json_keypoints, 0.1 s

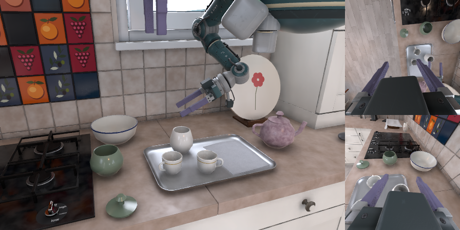R 197 -262 170, 84 -18 -51, -21 -98 1, 80. L 349 -18 438, 0 0 -100, 0 -100 0, 80. Camera 481 477 449, -30 -88 -36, -95 32 0
{"right": {"points": [96.1, -240.2, 231.3, 207.3, -213.3, 169.8, 186.5, -311.1, 170.6]}, "left": {"points": [348.7, -18.6, 558.0, 348.6, -68.5, 437.9, 348.5, 31.5, 438.0]}}

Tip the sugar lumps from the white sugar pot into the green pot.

{"right": {"points": [77.0, -237.0, 219.1, 193.1, -211.6, 166.3, 171.4, -309.2, 166.4]}, "left": {"points": [348.6, -18.7, 557.9, 348.6, -68.6, 437.9, 348.5, 31.4, 438.0]}}
